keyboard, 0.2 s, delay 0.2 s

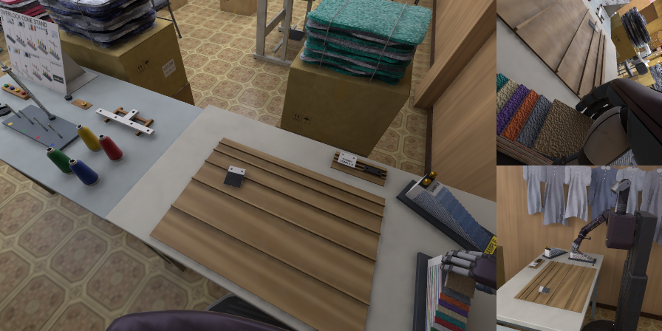R 486 564 94, 9 97 23, -80 -6 59, 59, tips 13 2 104, 18 75 105, 3 74 105, -10 76 102, -23 75 92. Base. Head 15 54. Camera 1435, 0 81 58, 100 0 0

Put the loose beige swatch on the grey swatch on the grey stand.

> x19 thumb 0 9 0 index 0 -5 0 middle 0 -3 -1
